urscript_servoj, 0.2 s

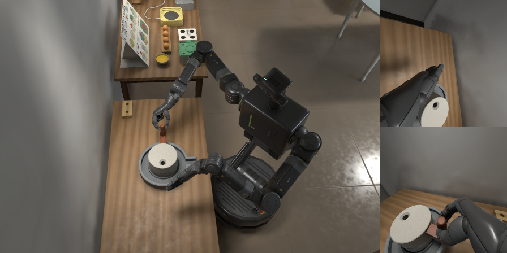R joints 88 111 -84 133 68 -38 85, 400 -402 191, 40 52 -76, 79 -61 0, 19, tips 15 27 124, 23 59 125, 6 62 125, -10 43 56, -22 42 51. L joints 76 5 -54 91 49 -72 145, 561 -167 272, 16 -96 -21, -61 -26 75, 29, tips 55 -104 74, 27 -143 97, 4 -153 102, -18 -145 98, -40 -122 86. Torso joints 217. Base. Camera 1006 353 1549, -43 -39 -81, -70 71 2
servoj([1.5442, 1.9454, -1.4643, 2.3128, 1.1785, -0.6656, 1.4877]) # right
rq_move(205) # right
set_thumb([0.015, 0.027, 0.124]) # right
set_index([0.023, 0.059, 0.125]) # right
set_middle([0.006, 0.062, 0.125]) # right
set_ring([-0.010, 0.043, 0.056]) # right
set_little([-0.022, 0.042, 0.051]) # right
servoj([1.3306, 0.0950, -0.9416, 1.5858, 0.8585, -1.2650, 2.5381]) # left
rq_move(178) # left
set_thumb([0.055, -0.104, 0.074]) # left
set_index([0.027, -0.143, 0.097]) # left
set_middle([0.004, -0.153, 0.102]) # left
set_ring([-0.018, -0.145, 0.098]) # left
set_little([-0.040, -0.122, 0.086]) # left
set_torso([0.217])
set_base([0.000, 0.000, 0.0000])

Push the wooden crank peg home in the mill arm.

servoj([1.5389, 1.9445, -1.4812, 2.3139, 1.1522, -0.6501, 1.5024]) # right
rq_move(243) # right
set_thumb([0.017, 0.048, 0.118]) # right
set_index([0.022, 0.050, 0.122]) # right
set_middle([0.006, 0.051, 0.121]) # right
set_ring([-0.010, 0.042, 0.056]) # right
set_little([-0.021, 0.042, 0.051]) # right
rq_move(179) # left
set_thumb([0.056, -0.104, 0.075]) # left
set_middle([0.004, -0.153, 0.103]) # left
set_ring([-0.018, -0.144, 0.098]) # left
set_little([-0.039, -0.123, 0.085]) # left
set_base([0.000, 0.000, 0.0001])
